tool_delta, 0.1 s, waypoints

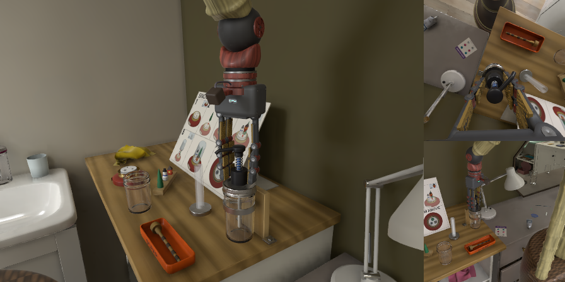R 51 224 535, -1 100 -1, -82 -1 58, 45. Camera 382, -1 28 96, 100 3 0

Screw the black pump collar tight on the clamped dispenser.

R500500499500499483500
